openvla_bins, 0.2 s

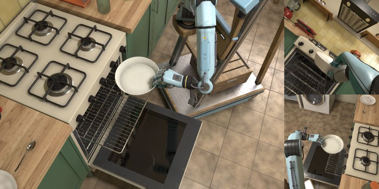R 67 -46 1325, -67 21 71, -70 -52 -50, 0, tips 14 39 124, 22 55 126, 4 53 125, -12 54 120, -27 62 108. Camera 2012, 1 -51 -86

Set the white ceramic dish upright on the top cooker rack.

128 136 142 128 128 128 0 128 128 128 127 126 127 128 129 128 128 128 128 128 128 128
